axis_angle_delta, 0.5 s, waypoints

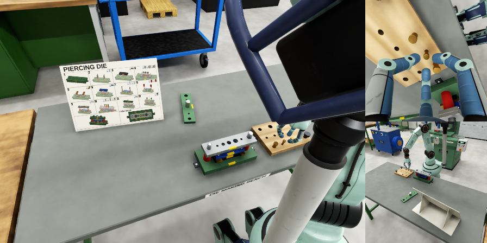R 257 -183 81, 1 0 -100, -43 90 0, 25, tips 0 -20 147, 18 11 147, -18 10 147. Base. Camera -116 460 759, 64 -25 -73, -34 -94 3

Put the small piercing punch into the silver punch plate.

position: -0.1 0.1 -2.7; rotation: -0.33 -0.53 -0.78 0.4; gripper: 1.6; thumb: 0.0 0.4 -0.2; index: -0.5 -0.3 -0.2; middle: 0.5 -0.2 -0.2
